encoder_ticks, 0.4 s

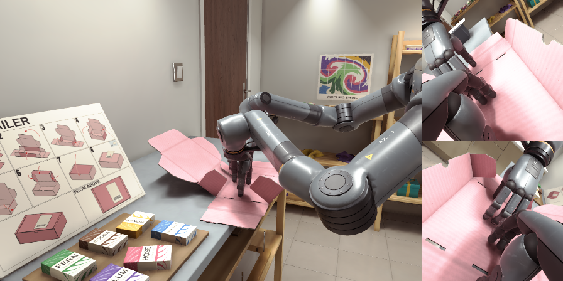R joints 48 33 -38 88 82 -79 -47, 585 -39 887, 0 1 -100, -5 100 1, 55, tips 16 11 123, 27 83 125, 6 83 125, -15 79 121. L joints 33 45 -34 109 75 -71 -29, 541 93 878, 1 -1 -100, -24 97 -1, 76, tips 17 0 123, 28 -93 125, 6 -93 124, -17 -92 121. Torso joints 632. Base. Camera 209 938 1240, 45 -86 -24, -89 -46 -1
2592,2420,1620,3046,2985,1148,1517,55,16,11,123,27,83,125,6,83,125,-15,79,121,2423,2557,1665,3283,2900,1236,1722,76,17,0,123,28,-93,125,6,-93,124,-17,-92,121,632,0,0,2048

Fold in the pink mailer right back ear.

2576,2437,1626,3073,2988,1143,1525,55,17,11,123,27,83,125,6,83,125,-16,85,121,2413,2551,1662,3272,2903,1248,1709,59,19,-14,124,28,-93,125,6,-89,125,-17,-93,121,631,0,0,2048
